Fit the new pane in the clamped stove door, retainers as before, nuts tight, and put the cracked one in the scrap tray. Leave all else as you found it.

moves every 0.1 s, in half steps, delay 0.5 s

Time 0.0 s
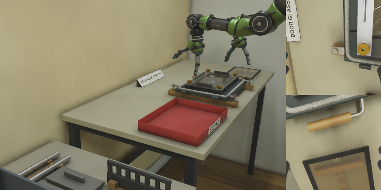C519 R648610746500600500423500564126t500425646i512574647m488574647e696524703 L557600673463588531567548444126t500575645i512426647m488426647e632537609

R504496495 L502498499
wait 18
E492502
E477506
E464509
E466508
hold
hold
hold
hold
hold
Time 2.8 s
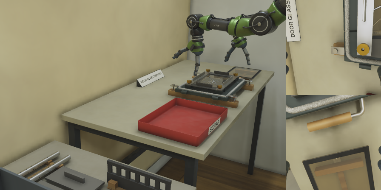C519 R648610746500600500423500564126t500425646i512574647m488574647e696524703 L557600673463588531567548444126t500575645i512426647m488426647e632537609

L503498497
Rt500501500i500499500m500499500 Lt500499500i500501500m500501500
R500496500503496503500t500509500i500491500m500491500 L507498499502496499500t500491500i500509500m500509500
R491494502507490505500t500512500i500488500m500488500 L513496503504492499500t500488500i500512500m500512500
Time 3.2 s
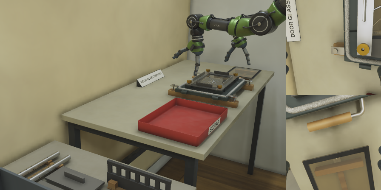C519 R648610746500600500423500564126t500425646i512574647m488574647e696524703 L557600673463588531567548444126t500575645i512426647m488426647e632537609

R477488506512476511500t500511500i500489500m500489500 L526496507509482495500t500489500i500511500m500511500
R464484510517462514500t500510499i500490499m500490499 L539496509512470493500t500489500i500511500m500511500
R452482501526446515500t500511500i500489500m500489500 L556498505515456487500t500489500i500511500m500511500
R442480486532430513500t500511500i500489500m500489500 L571500498517444483500t500489500i500511500m500511500
R446484457535416507500t500512500i500488500m500488500 L584506482515436477500t500489500i500511500m500511500
R458488428537408500500t500511500i500489500m500489500 L593510464511432473500t500489500i500511500m500511500
R486498399532408491500t500511500i500489500m500489500 L601514447507430468500t500489500i500511500m500511500
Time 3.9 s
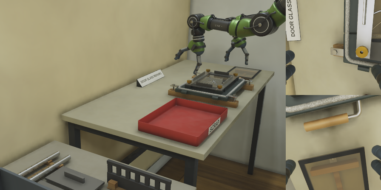C519 R646609747497600503420496559109t500436646i512562647m488562647e696526702 L559599673463588531570548448110t500564646i512437647m488437647e634538609

R519506380524410482500t500511500i500488500m500488500 L609518434502430465500t500489500i500512500m500512500
R555510373513414478500t500512500i500488500m500488500 L616518427498434463500t500489500i500512500m500512500
R586510376502420475500t500512500i500488500m500488500 L623518426493440464500t500488500i500512500m500512500
R609504388491426474500t500505499i500496499m500496499 L627514428492448465500t500495499i500503499m500503499
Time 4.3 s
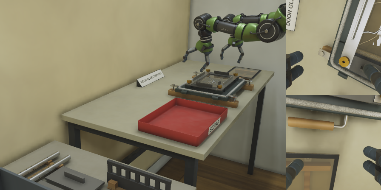C519 R636607746486598516404482522084t500449646i512550647m488550647e697534692 L570600673462588527587544477085t500552646i512449647m488449647e641545604

R625498400484432472500t500517495i500486497m500486497 L630512431492454465500t500483495i500513497m500513497
R624492414480442473500t500505499i500496499m500496499 L618506438491462468500t500497499i500503499m500503499
R614488431479452475500t500516496i500487498m500487498 L601504447491470471500t500484496i500513498m500513498
R588488447485464482500t500495502i500503501m500503501 L576500460492478478500t500503502i500498501m500498501
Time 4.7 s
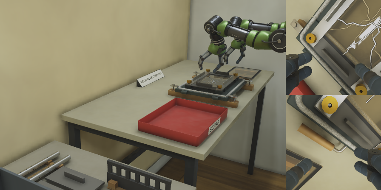C519 R636607727482596522407491466058t500462646i512537647m488537647e709549673 L588603663471595515595526517059t500539646i512463647m488463647e652554594

R563490463488474486500 L554500471494486484500t500504502i500498501m500498501
R537492479 L531498481498492491500
R518496490496494495500i500503501m500503501
R507498496
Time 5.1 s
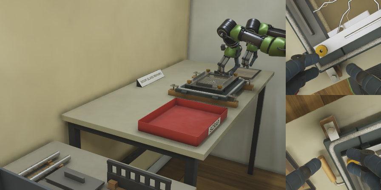C519 R657607708491599509428500430032t500476643i512525645m488525645e730559661 L611605650489599504589508544035t500525643i512473645m488473645e665559583

hold
hold
L504498499
hold
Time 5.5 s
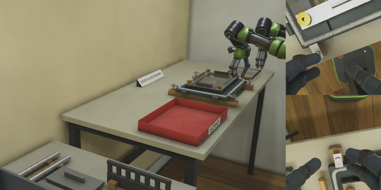C519 R670605701499600500442500418037t500472645i512527646m488527646e740561657 L622605644499600500585501553038t500528645i512473646m488473646e671561578

hold
R503498497
hold
hold
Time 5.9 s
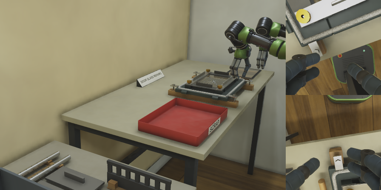C519 R670605700501600500443500418040t500471645i512528647m488528647e741561657 L622605644500600500584500554040t500529646i512472646m488472646e671561577

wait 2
B505500502
B514499504
B524498507
B532497510
L494504505499500498500 B539497513
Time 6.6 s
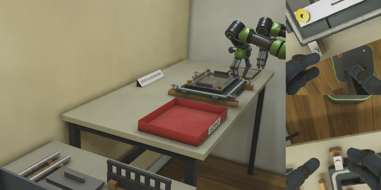C519 R670605700500600500443500418040t500471645i512528647m488528647e741561657 L623605644500600500585500553040t500529646i512472646m488472646e672561577

B546497514
L498500501 B551496516
B553496517
B554496518
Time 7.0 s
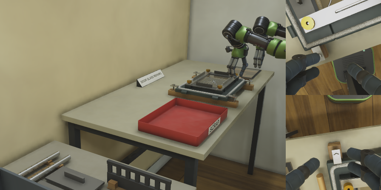C519 R665604703500600500444500417040t500471645i512528647m488528647e736561661 L618605646500600500584500555040t500529646i512472646m488472646e668561580

B555496517
R503498498 B553496517
B550497516
B545497514
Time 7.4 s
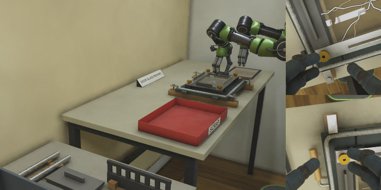C519 R644605715500600500448500415040t500471645i512528647m488528647e719561675 L600605656500600500581500559040t500529646i512472646m488472646e654561591

B540497512
B532497510
B524498508
B515499505
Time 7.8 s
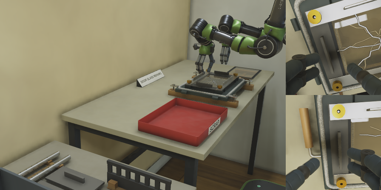C519 R621605727501600500452500412040t500471645i512528647m488528647e698561690 L580605666500600500578500563040t500529646i512472646m488472646e638561603

hold
hold
hold
hold
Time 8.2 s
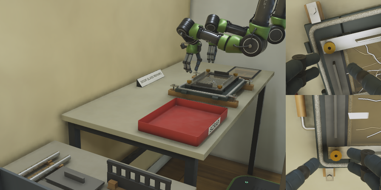C519 R605605734501600500456500410040t500471645i512528647m488528647e682561701 L565605671501600500576500565040t500529646i512472646m488472646e625561612

hold
hold
hold
hold
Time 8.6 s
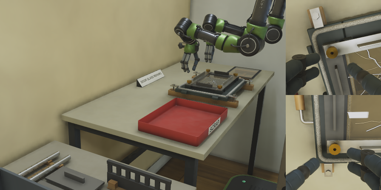C519 R603605735501600500456500410040t500471645i512528647m488528647e679561703 L564605672500600500575500566040t500529646i512472646m488472646e622561613

hold
hold
hold
hold
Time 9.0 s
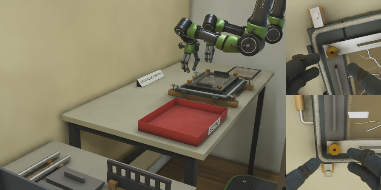C519 R602605735501600500456500410040t500471645i512528647m488528647e678561703 L563605672500600500575500566040t500529646i512472646m488472646e622561614

hold
R501512502500508500500t500502500i500498500m500498500 L503512501500506500500t500497499i500501500m500501500
R502526503500516500500t500508498i500493498m500493498 L504526502500514500500t500492498i500505499m500505499
R504546507500528500500t500504499i500497499m500497499 L505544504500524500500t500496499i500502500m500502500
